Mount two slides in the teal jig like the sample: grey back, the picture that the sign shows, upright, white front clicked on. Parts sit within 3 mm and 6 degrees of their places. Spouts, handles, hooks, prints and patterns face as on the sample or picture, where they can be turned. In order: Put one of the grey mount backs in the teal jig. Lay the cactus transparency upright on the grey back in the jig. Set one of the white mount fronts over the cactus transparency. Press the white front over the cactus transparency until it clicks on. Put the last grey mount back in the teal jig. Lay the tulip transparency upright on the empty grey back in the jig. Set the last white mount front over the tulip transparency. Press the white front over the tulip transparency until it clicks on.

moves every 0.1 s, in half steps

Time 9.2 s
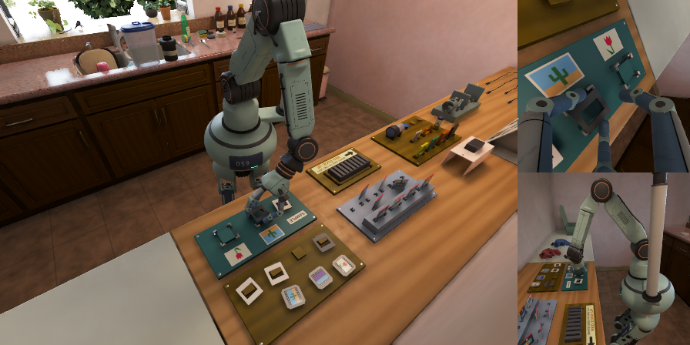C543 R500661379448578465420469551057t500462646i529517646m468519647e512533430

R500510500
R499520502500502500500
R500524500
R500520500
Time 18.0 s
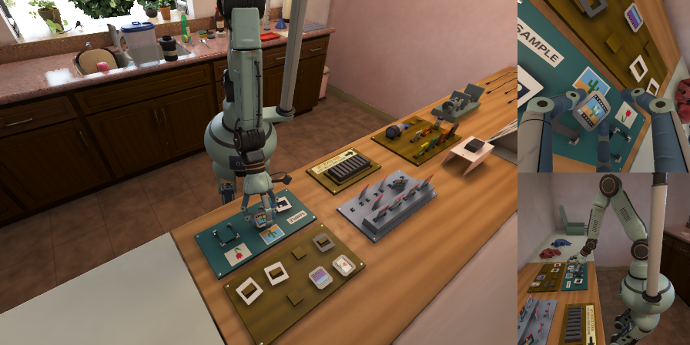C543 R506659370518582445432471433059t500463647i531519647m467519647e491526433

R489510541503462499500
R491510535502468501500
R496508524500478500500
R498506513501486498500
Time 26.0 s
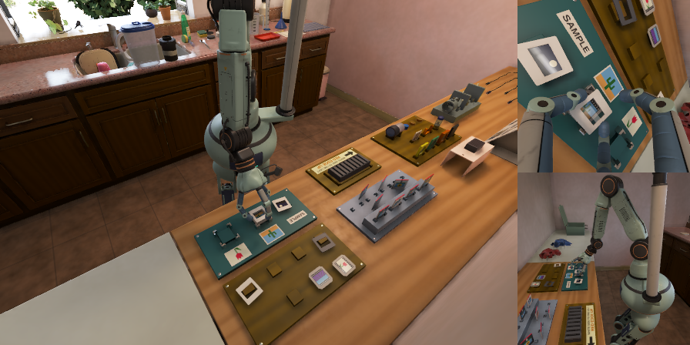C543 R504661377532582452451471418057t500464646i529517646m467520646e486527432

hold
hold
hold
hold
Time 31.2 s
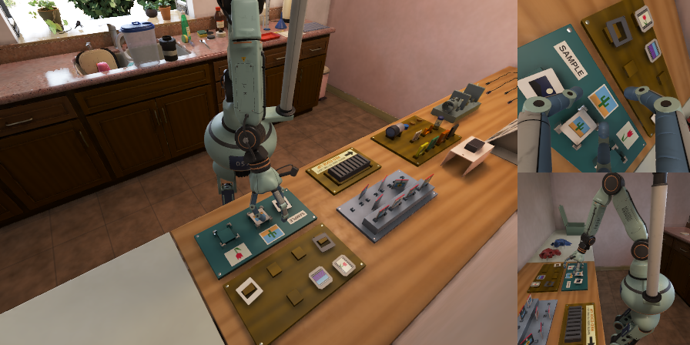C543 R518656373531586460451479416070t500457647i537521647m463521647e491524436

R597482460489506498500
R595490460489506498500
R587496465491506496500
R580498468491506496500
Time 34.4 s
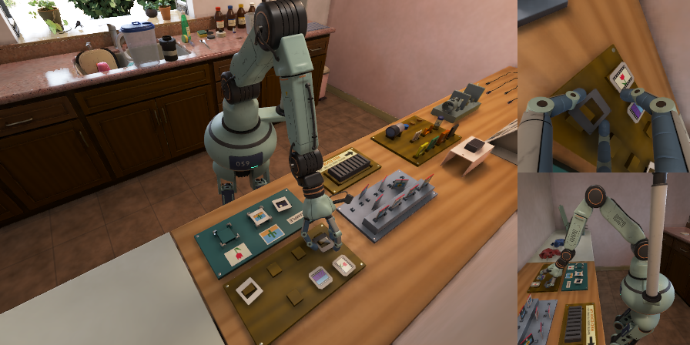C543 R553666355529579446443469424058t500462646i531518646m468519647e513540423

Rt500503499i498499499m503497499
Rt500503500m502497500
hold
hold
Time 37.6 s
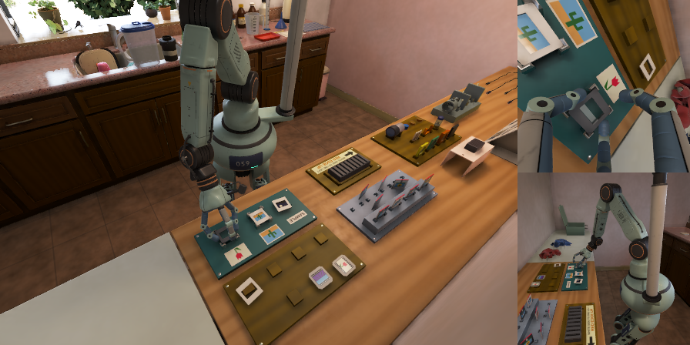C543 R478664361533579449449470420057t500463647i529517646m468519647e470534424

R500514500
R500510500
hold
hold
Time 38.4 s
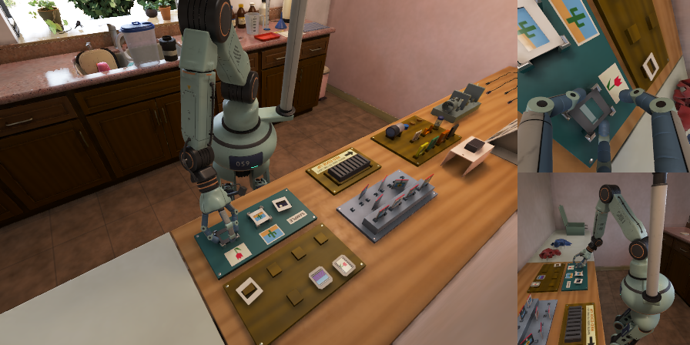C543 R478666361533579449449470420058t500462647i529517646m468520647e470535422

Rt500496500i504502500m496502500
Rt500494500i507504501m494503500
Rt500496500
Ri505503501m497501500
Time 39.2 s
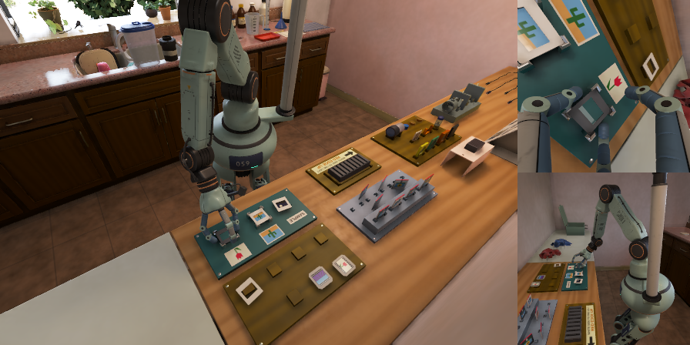C543 R478666361533579449449470420072t500456647i538522647m462522647e470535422

R506478499
R523470494500496500500t500499500
R544466489500492500500
R568468481500480500500
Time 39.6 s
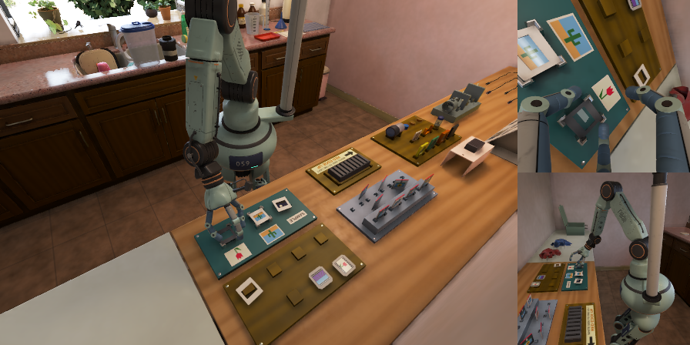C543 R485659359535579450453469417074t500455647i538522647m461523647e473532426

R588474478501466498500i501500500
R595482478499452497500
R595486478499444497500
R595488478499438497500
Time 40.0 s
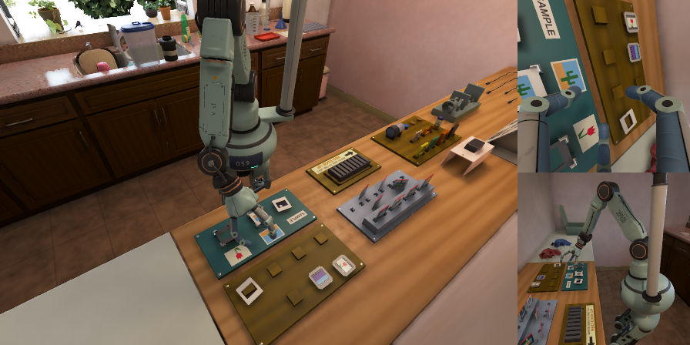C543 R503655355549579464480470407074t500455647i539522647m461523647e480533424

R592490478499440497500
R591494477499440497500
R593496477499440497500
R592498478499440497500
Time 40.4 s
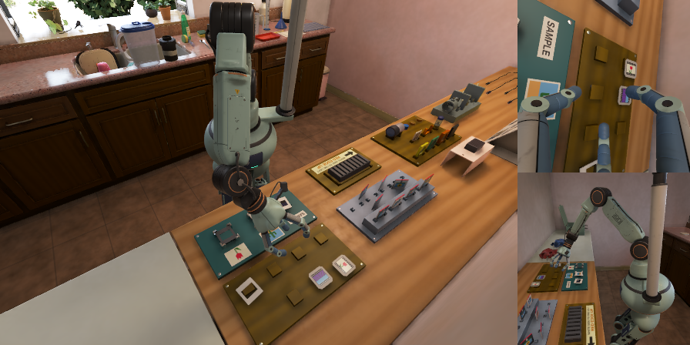C543 R524654351561578489522470407074t500455647i539522647m461523647e486540416

R593500477499440497500
R593502477499442497500
R593502477499440497500
R591504477501442496500
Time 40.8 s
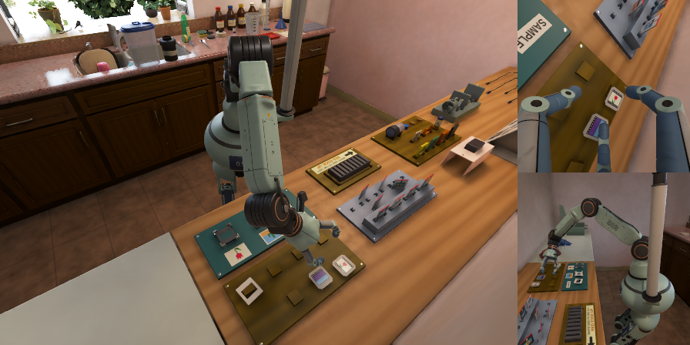C543 R547654346559578521565469430074t500455647i539522647m461523647e495554406

R589508476501444496500
R570510480499456497500
R551510486499468497500
R529506493499482497500
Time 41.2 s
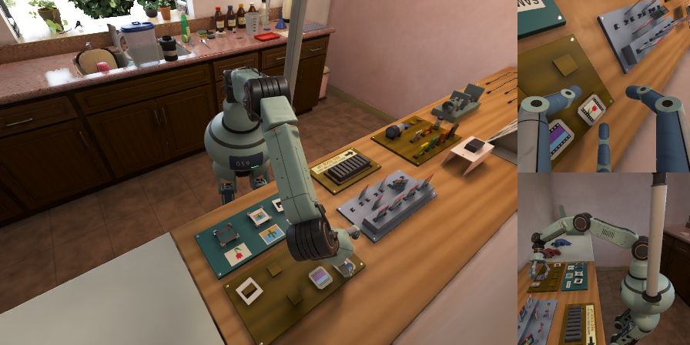C543 R559656344552577537581469451074t500455647i539522647m461523647e506574398

R514504497499492497500
hold
hold
hold
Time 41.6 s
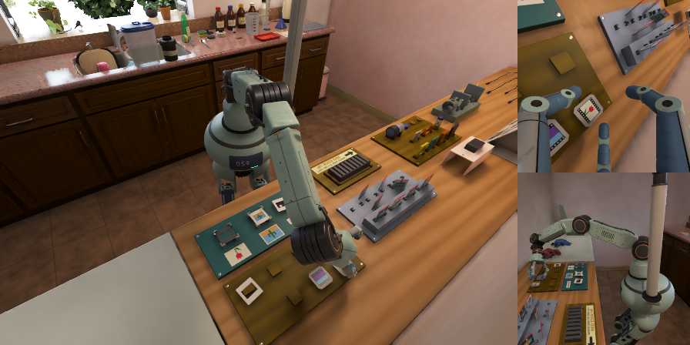C543 R561656344551576539583468454074t500455647i539522647m461523647e507578397

hold
hold
R506510495
R511522491
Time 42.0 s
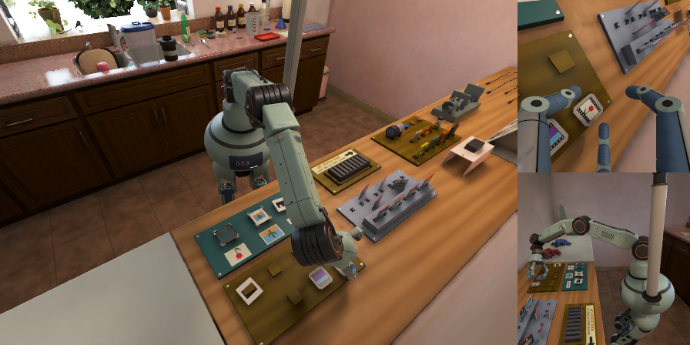C543 R562658343551576539583468454074t500455647i539522647m461523647e507579397

R514530490
R514528490
R509526494
R503522499
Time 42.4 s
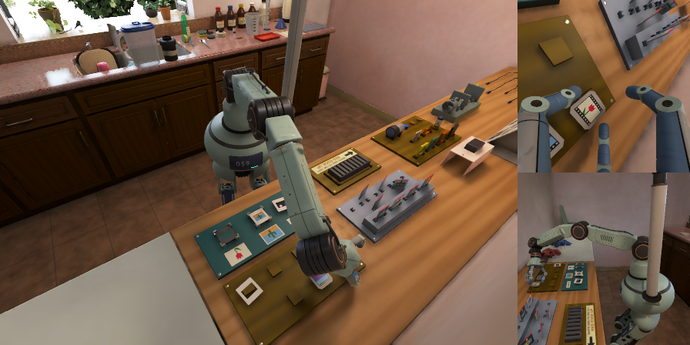C543 R564663341551576539583468454074t500455647i539522647m461523647e508586395

R499516502
R496508502
R496504502
hold
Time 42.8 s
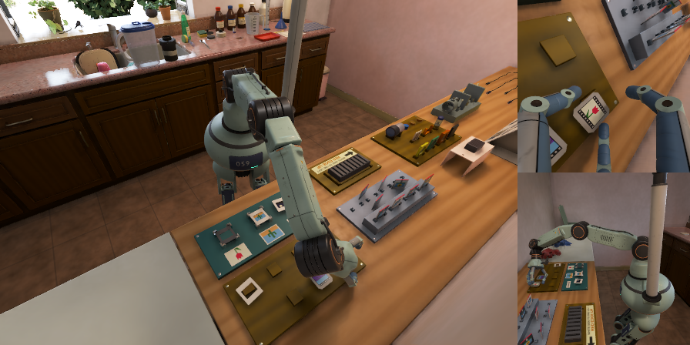C543 R564665342552576539583468454074t500455647i539522647m461523647e508587395

hold
R500502500t500506500i495498500m504497500
Rt500510500
Rt500505500i495497500m505497500
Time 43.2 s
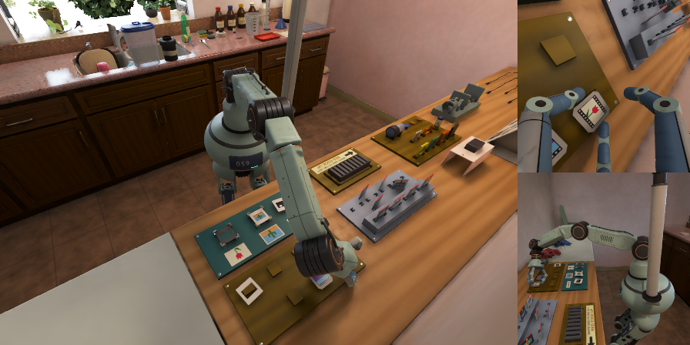C543 R564665342552576539583468454064t500462647i535521647m464521647e508587395

Rt500505500i495497500m505497500
Ri496497500m505497500
Ri498499499m502499499
hold
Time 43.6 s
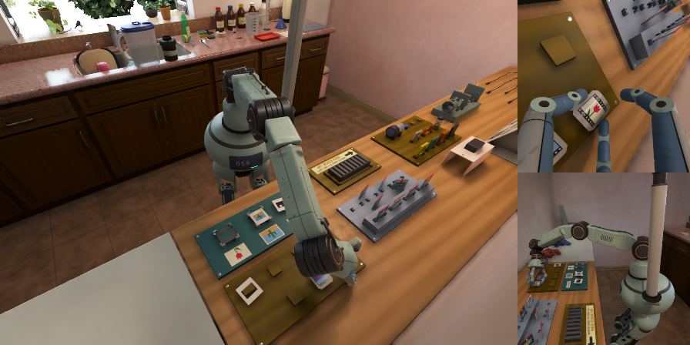C543 R564665342552576539583468454056t500465647i531518647m468519647e508587395

R500490500t500499500i501501500m499500500
R496478502
R478470507500502500500m499500501
R453470512500508500500
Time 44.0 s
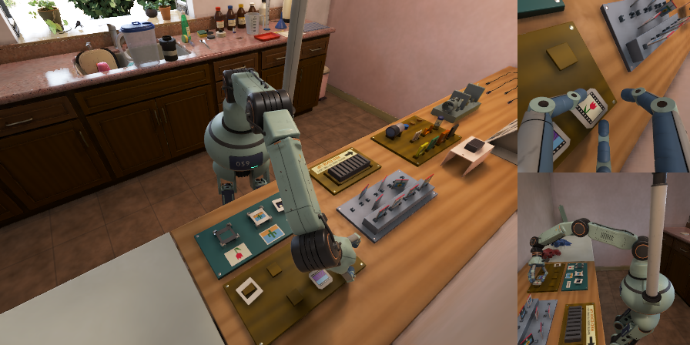C543 R560661343552576538582468453059t500464647i532519647m467519647e507582396

R427472518500520500500m501500500
R413478525500532500500
R406484528499546502500i500499500m501499499
R403490528501554503500
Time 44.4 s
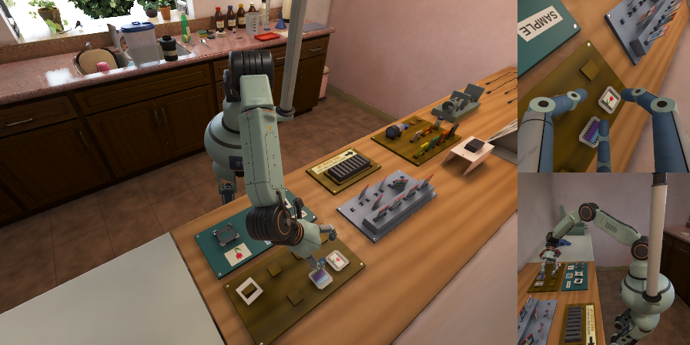C543 R542657347561576521565467432058t500464647i532518647m468518647e496561402

R403494528502558501500
R403498528502558501500
R404500527502558501500
R407502526502558501500
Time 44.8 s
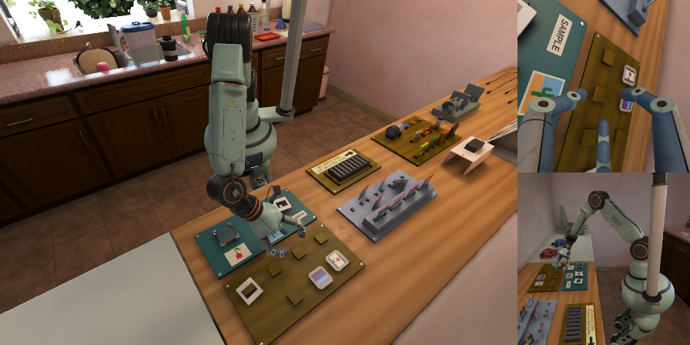C543 R521656352564576493529468410058t500464647i532518647m468518646e484544412

R407502526502556501500
R408504525501556503500
R409506523499556502500
R408508525500556500500
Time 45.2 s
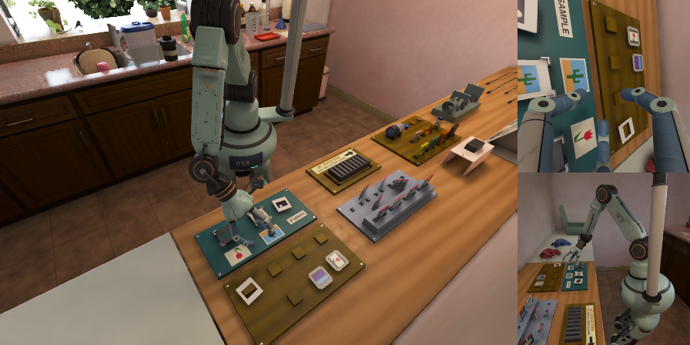C543 R500657357556576467489467406058t500464647i532518647m468518646e477536420

R405510525502556501500
R409512523502554501500
R427512518499546502500
R445512513499536502500
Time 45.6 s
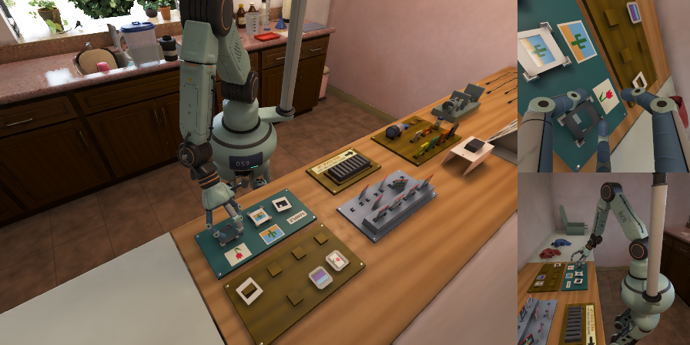C543 R482659361540576449456468416058t500464647i532518647m468518646e471533425

R466510508502522501500
R482506505502512501500
hold
R500500500
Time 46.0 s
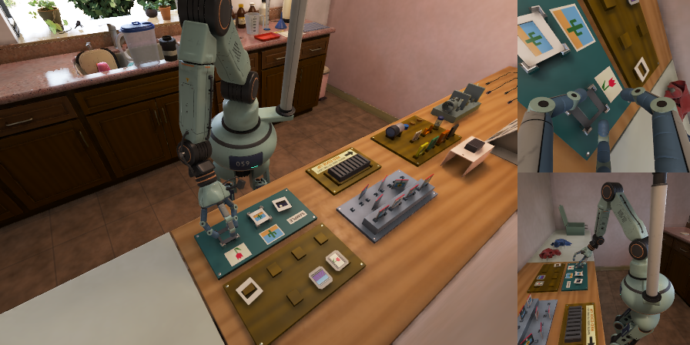C543 R478661362536577447449468420058t500464647i532518647m468518646e470533426

hold
hold
hold
R501488498t500493500i505504500m494504500
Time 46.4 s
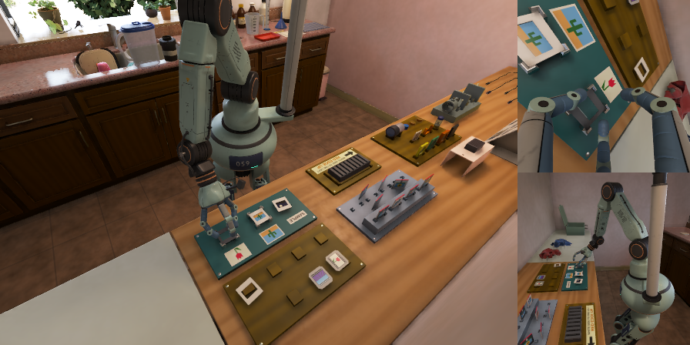C543 R478660361536577447449468420058t500463647i532518647m468518646e470533426

R506476499
R526470494500496500500
R552468487500490500500
R578472481500474500500
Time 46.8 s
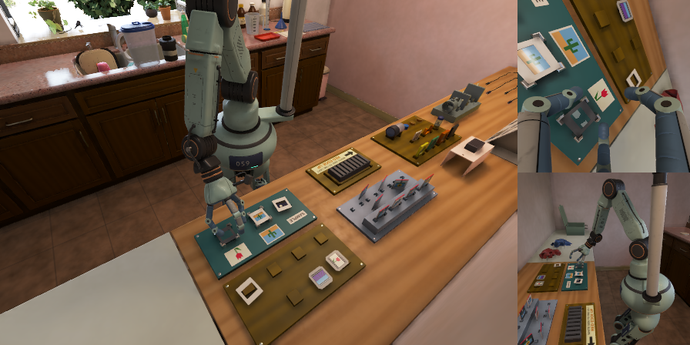C543 R486654360539577449454468417070t500457647i537522647m463522646e474529429

R592480478500456500500i501500500
R599488475499444497500
R601492477499438497500
R600496478500436500500
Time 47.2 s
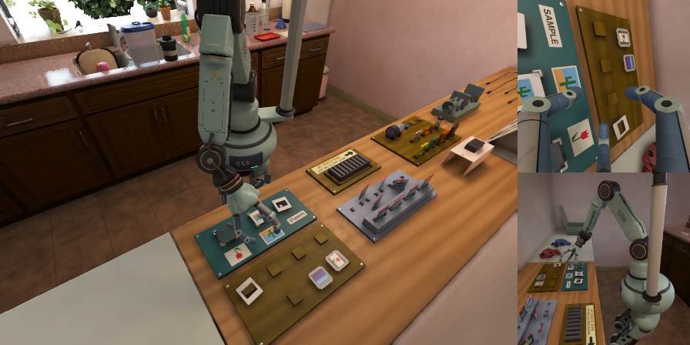C543 R509651355556577469492468406071t500457647i537521647m462522646e480532425

R597500479500436500500
R598502477501434498500
R597504479501436498500
R600506478499436497500
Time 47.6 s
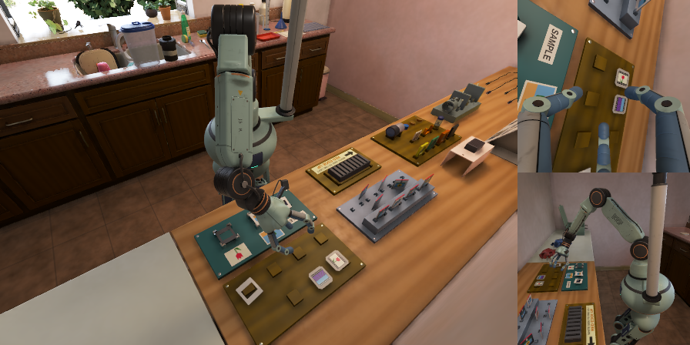C543 R527652352564577496532468411071t500457647i537521647m462522646e487541415

R600508478499434497500
R597510479498436499500
R593512477498440499500
R578512481501450498500
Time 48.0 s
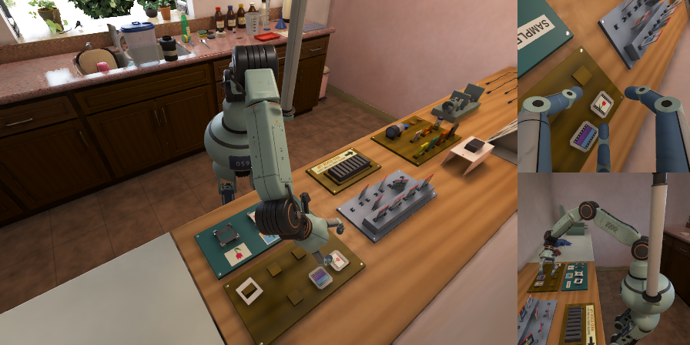C543 R550654348557577529573469439071t500457647i537521647m462522646e498558404

R558512486501462498500
R534510492498476499500
R518506495498488499500
hold
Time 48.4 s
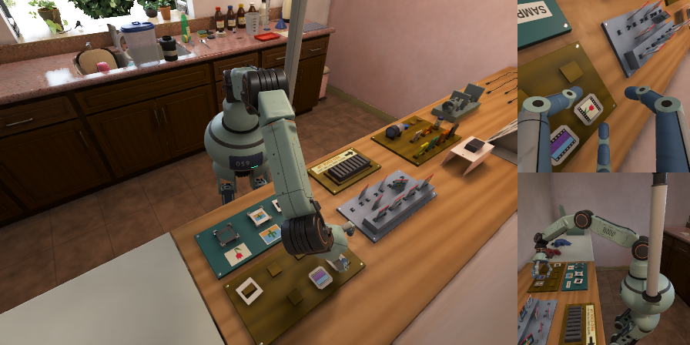C543 R557656347552577538582468452071t500457647i537521647m462522646e504570399

R501500498
hold
hold
hold
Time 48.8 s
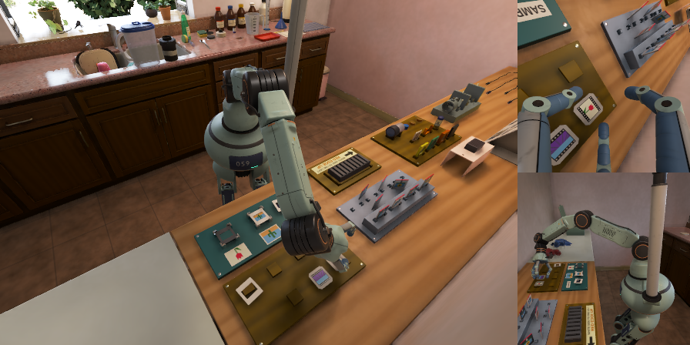C543 R557656347552577537581468451071t500457647i537521647m462522646e504571399

R506512495
R513524492
R517530490
R516530491
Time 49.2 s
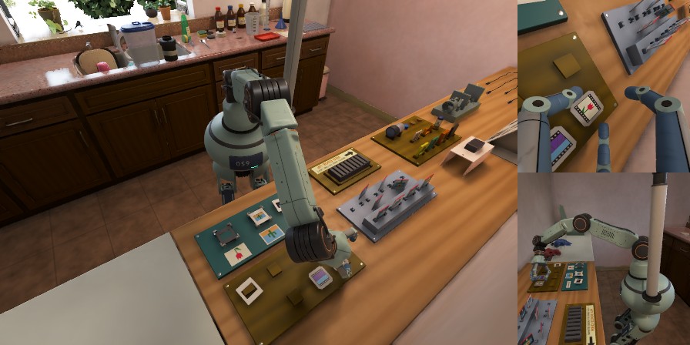C543 R560661345552577537581468451071t500457647i537521647m462522646e506575398

R508530496
R504524498
R502516497
R502510497
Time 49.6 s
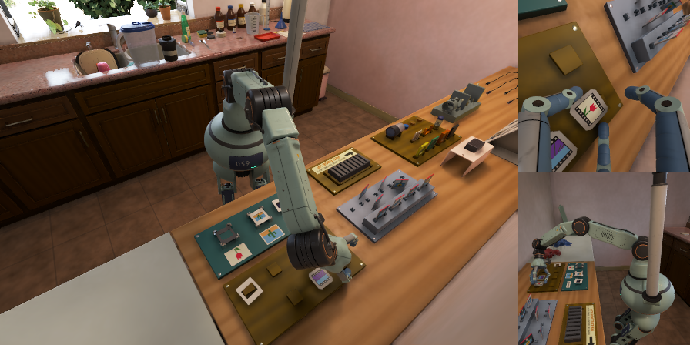C543 R561665344552577537581468451071t500457647i537521647m462522646e507580396

R501506498
hold
hold
Rt500505500i496498500m504498500
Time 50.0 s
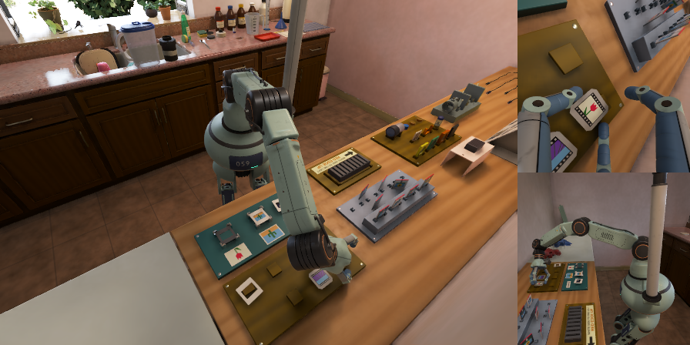C543 R561666344552577537581468451071t500457647i537521647m462522646e507581396

hold
R501502498t500505500i496497500m504498500
Rt500505500i496497500m504498500
Ri496498500m504497500
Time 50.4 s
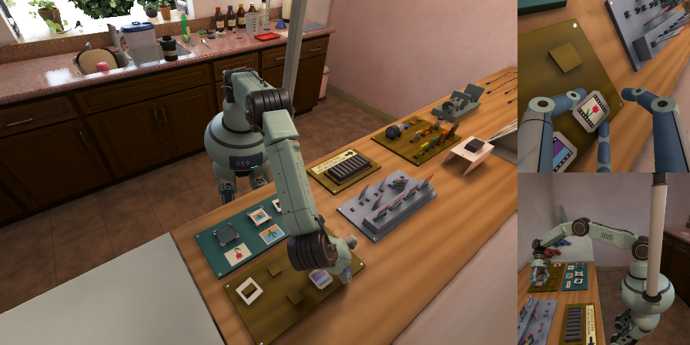C543 R561666344552577537581468451060t500463647i533519647m467520646e507581396

Rt500501500i498499500m501499500
hold
Rt500502500i499499500m501499500
hold
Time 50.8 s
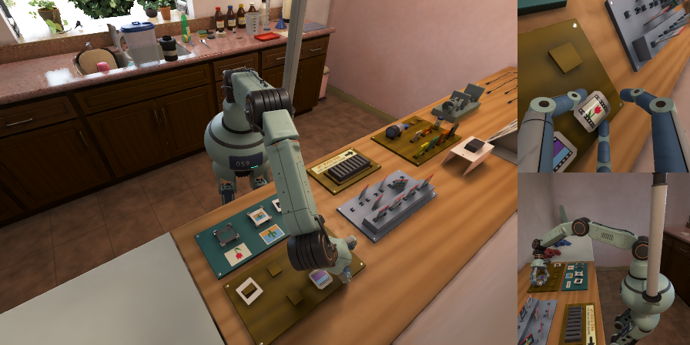C543 R561666344552577537581468451056t500465647i531517647m468519647e507581396

hold
Rt500502500i498499500m502499500
R499498502
R499488502i499500500m501499500
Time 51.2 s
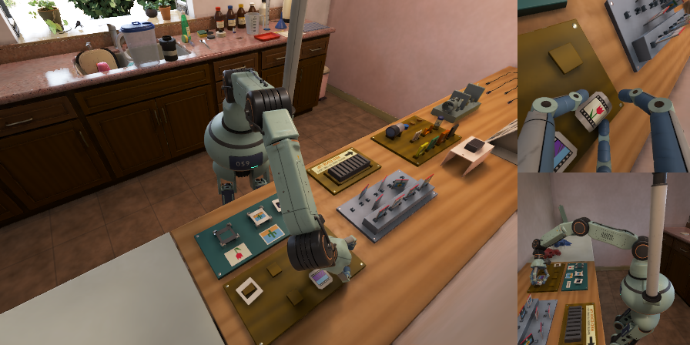C543 R561666344552577537581468451053t500467647i529516647m469518647e507581396

R494476501t500498500i502501500
R474470506500502500500t500497500i503502500m499500500
R448468513500508500500
R419472520500526500500t500498499
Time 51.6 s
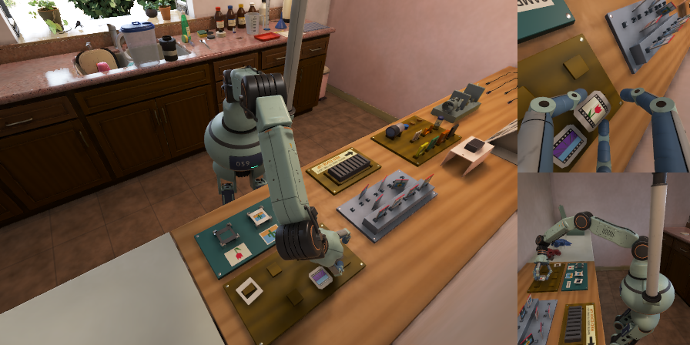C543 R553659346554577534579468447057t500464647i531518647m469518647e503573398

R401478525500542500500
R394486527500554500500
R393492529502560501500
R396496528502562501500t500501500
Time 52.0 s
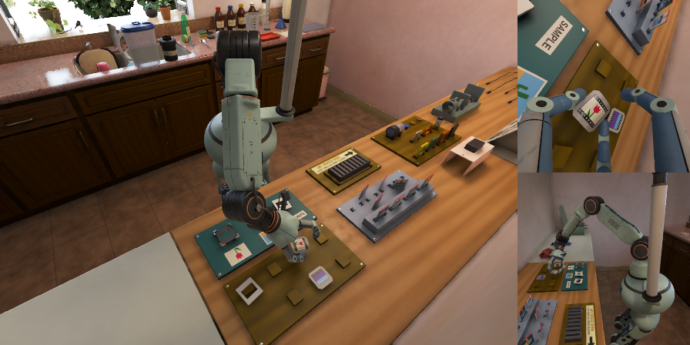C543 R531657350564576509550467420058t500462646i532518647m468519647e489552407

R396498528502564501500i498499500m501499500
R394502527502564501500
R397504527501560503500m502499500
R400506526501560503500
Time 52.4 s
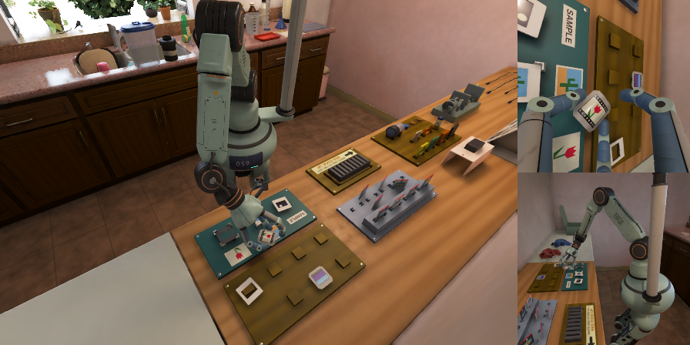C543 R508657355561576479507468406056t500463646i530517647m469518647e479539417

R398508525502562501500
R398510525500562500500m501499500
R404512524500560500500
R419514520501550503500
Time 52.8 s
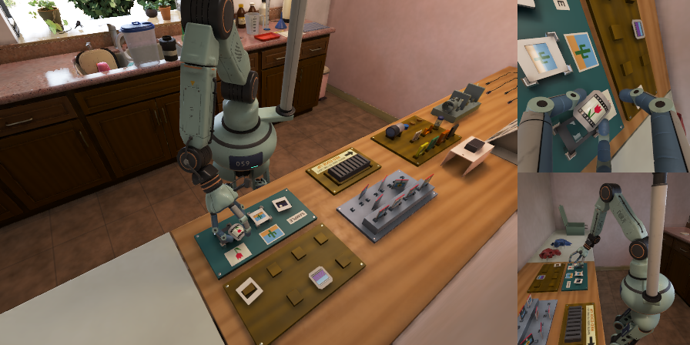C543 R486659360546576454465468412055t500463646i530517647m470518647e471534423

R439514514501538503500
R463510509500524500500
R479506505500514500500
R493502500
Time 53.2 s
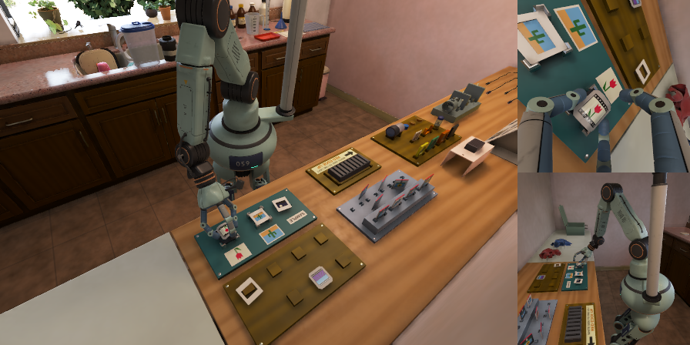C543 R478661362538576448452468419055t500463646i530517647m470518647e469534425

R498500499
hold
hold
hold
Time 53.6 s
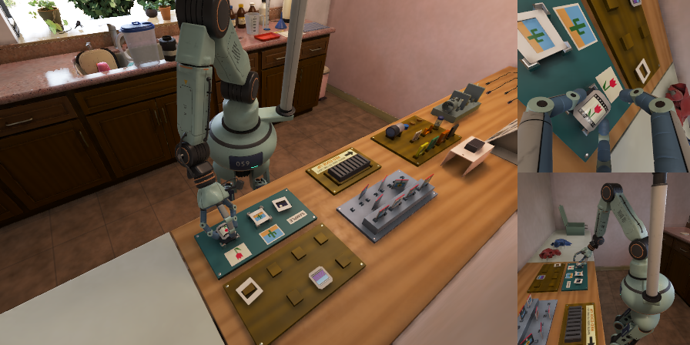C543 R478661361538576448452468419055t500463646i530517647m470518647e469534425

R498506499503504499500
R497512498504510498500
R499516497
R501516498
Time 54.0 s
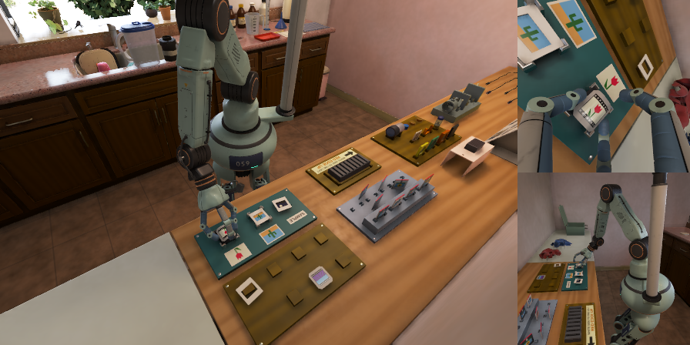C543 R478664361536577447448470420055t500463646i530517647m470518647e469535423

R500512500
R500508500
hold
hold
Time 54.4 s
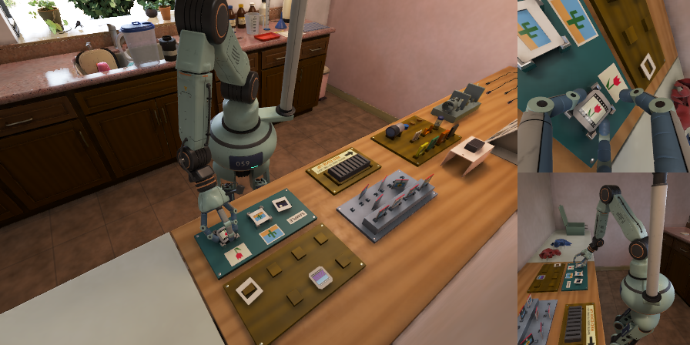C543 R478665361536577447448470420055t500463646i530517647m471518647e468536422

R500502500
hold
hold
Rm500499500
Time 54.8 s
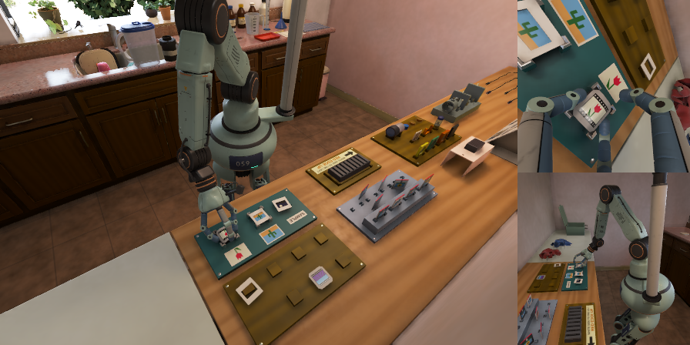C543 R478665361536577447448470420055t500463646i530517647m471519647e468536422

Rt500499500i501501500m499500500
Rt500496500i503502500m497502500
Rt500494500i505503500m495503500
Rt500493500i507504500m491504500
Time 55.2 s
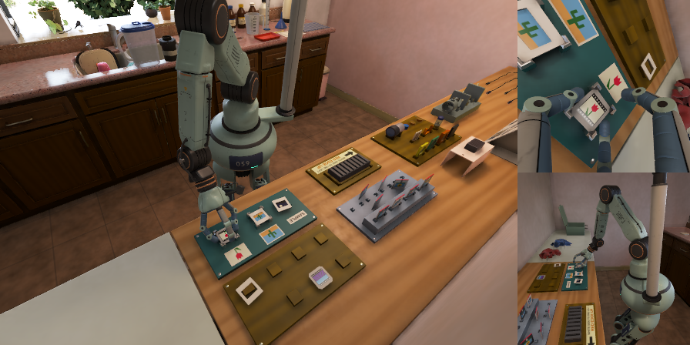C543 R478666361536577447448470420064t500458646i533519647m467521647e468536422

Rt500497500m494502500
hold
hold
Rm500499500
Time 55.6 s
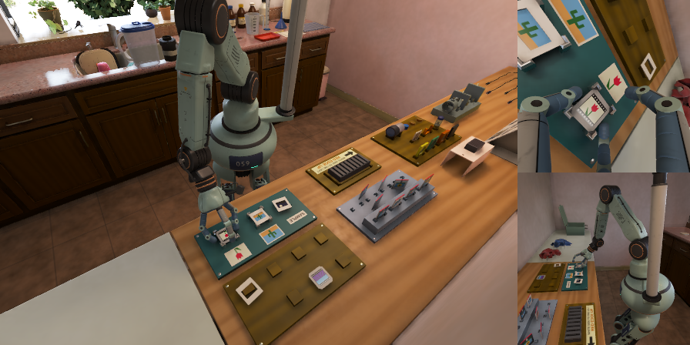C543 R478666361536577447448470420072t500456646i537522647m463522647e468536422

hold
hold
R500490500
R502478497
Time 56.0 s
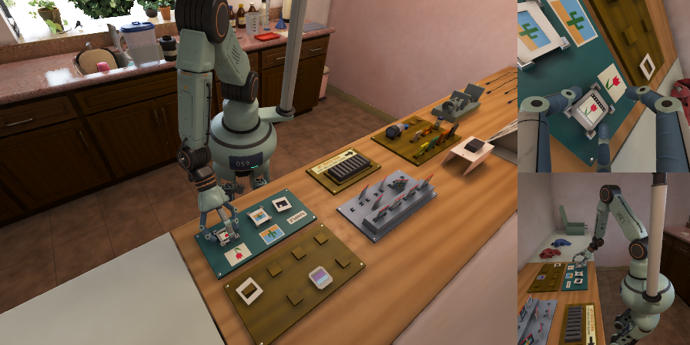C543 R478664361536577447448470420071t500456646i538522647m462522647e468536422

R510464482
R519458465502498501500
R532460442499494502500
R545468424499490502500
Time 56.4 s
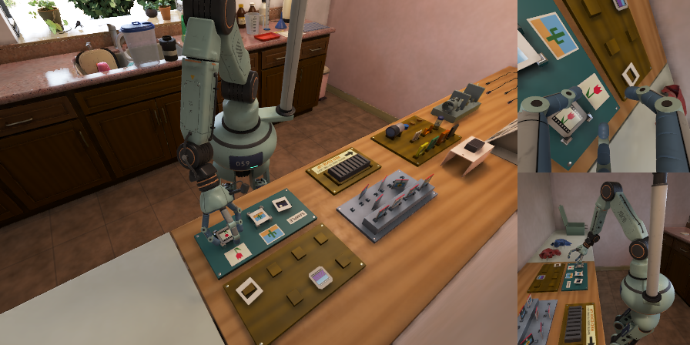C543 R483656352537577448450469419071t500456646i538522647m462522647e472532425

R550478413500488500500
R552486410498486499500
R550494413497486501500
R546502418497488501500
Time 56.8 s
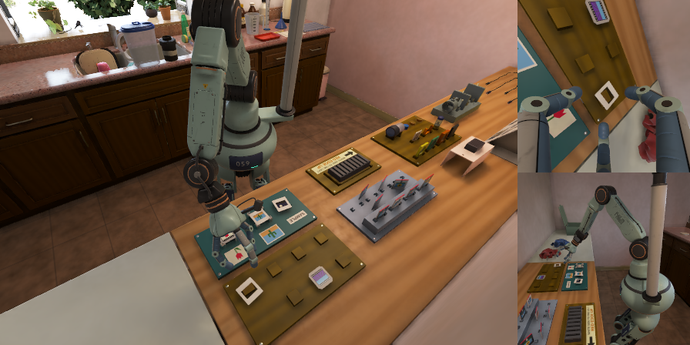C543 R494653333542577452459469414071t500456646i538522647m462522647e477537419

R540508431498492499500
R529512450498494499500
R517510468
R508508484498498499500
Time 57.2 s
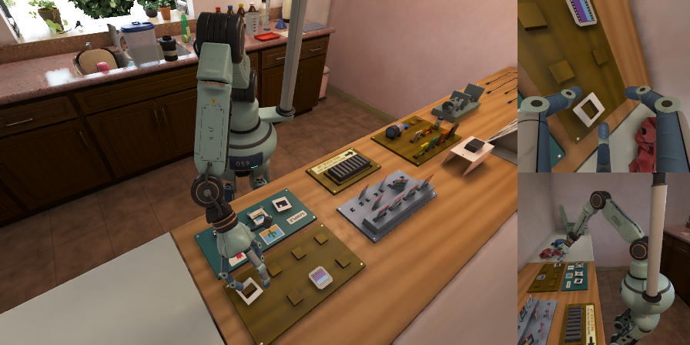C543 R500656323544577453463468413071t500456646i538522647m462522647e479544412

hold
hold
hold
R498500499
